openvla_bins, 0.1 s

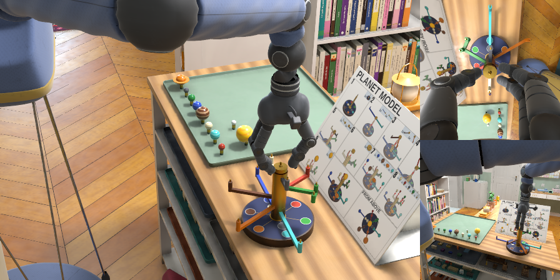R 157 47 1556, 1 85 53, -98 10 -14, 33, tips 0 -29 176, 15 27 177, -15 26 178. Base. Camera 1047, -1 -85 -53

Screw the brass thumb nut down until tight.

127 120 126 128 128 128 55 128 128 128 128 128 128 128 128 128 128 128 128
